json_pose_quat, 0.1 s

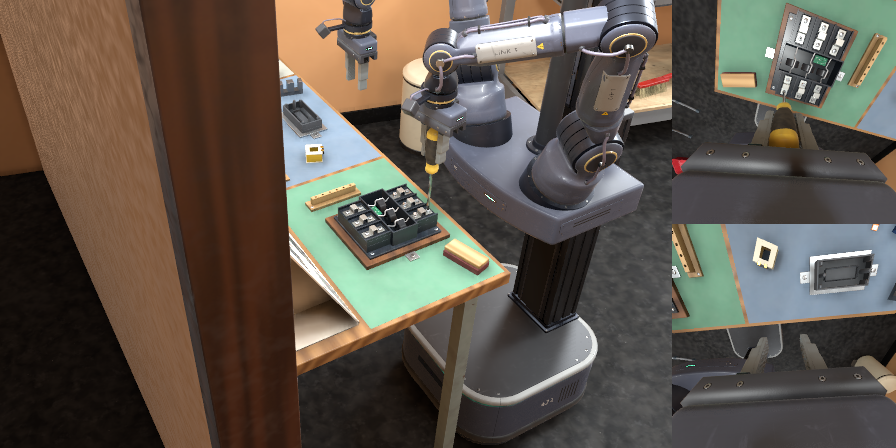R 339 -290 1028, 0 0 -100, 0 -100 0, 45. L 382 96 1061, 0 0 -100, 21 -98 0, 29. Base. Camera 1146 1092 1915, -36 -67 -64, -88 48 0
{"right": {"position": [0.339, -0.290, 1.028], "rotation": [0.001, -1.000, -0.002, 0.000], "gripper": 0.045}, "left": {"position": [0.382, 0.096, 1.061], "rotation": [0.001, -0.994, -0.107, 0.002], "gripper": 0.029}, "base": [0.000, 0.000, 0.000]}

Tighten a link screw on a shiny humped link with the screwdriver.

{"left": {"position": [0.383, 0.097, 1.057], "rotation": [0.003, -0.992, 0.122, 0.000], "gripper": 0.000}}
